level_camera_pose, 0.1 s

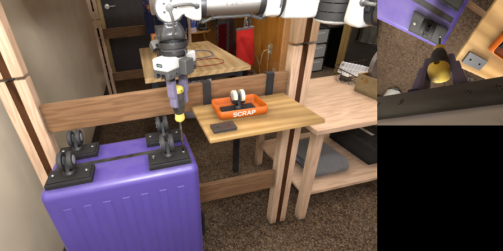R -42 249 593, 1 100 0, 61 0 80, 32. Base. Camera 1101, -3 48 87, 100 7 0
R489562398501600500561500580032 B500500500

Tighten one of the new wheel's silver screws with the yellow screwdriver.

R490562399501600500510500599024
